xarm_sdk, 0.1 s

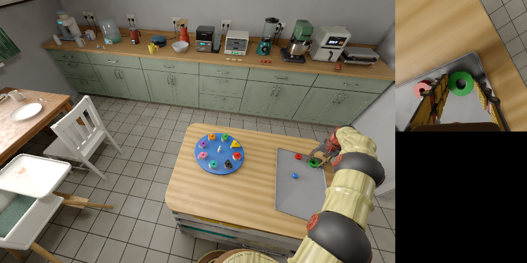R 791 -297 31, 0 0 -100, -38 -92 0, 56. Base. Camera 56 213 916, 62 22 -75, 33 -94 0
arm.set_servo_cartesian([791.1, -296.9, 31.1, -179.8, -0.2, -22.6])
arm.set_gripper_position(358)
base.move(0.0, 0.0, 0.0)

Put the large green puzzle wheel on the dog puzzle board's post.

arm.set_servo_cartesian([791.2, -294.2, 54.1, -179.9, -0.3, -22.6])
arm.set_gripper_position(303)
base.move(0.1, 0.3, 0.0)
